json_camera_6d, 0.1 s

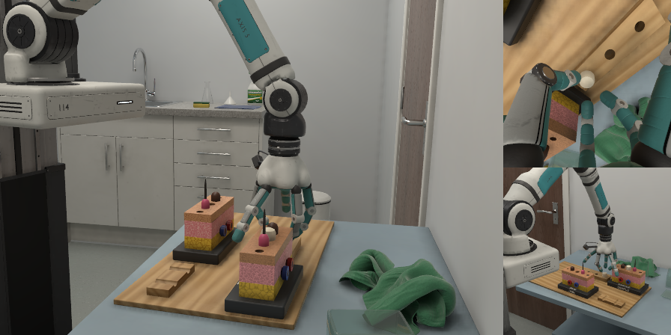R 57 121 1014, -2 98 19, 90 10 -42, 36, tips 0 -26 146, 112 -36 129, 16 21 147, -14 20 147, -112 -36 129. Camera 1170, 2 -98 -19
{"arm": {"position": [0.057, 0.121, 1.014], "rotation": [0.436, -0.159, 0.886, 0.900, 0.100, -0.425], "gripper": 0.036, "thumb": [0.000, -0.026, 0.146], "index": [0.112, -0.036, 0.129], "middle": [0.016, 0.021, 0.147], "ring": [-0.014, 0.020, 0.147], "little": [-0.112, -0.036, 0.129]}}

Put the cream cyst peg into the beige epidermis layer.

{"arm": {"position": [0.056, 0.140, 1.017], "rotation": [0.436, -0.159, 0.886, 0.900, 0.100, -0.425], "gripper": 0.036, "thumb": [0.000, -0.026, 0.146], "index": [0.111, -0.036, 0.129], "middle": [0.016, 0.021, 0.146], "ring": [-0.015, 0.020, 0.147], "little": [-0.112, -0.036, 0.129]}}
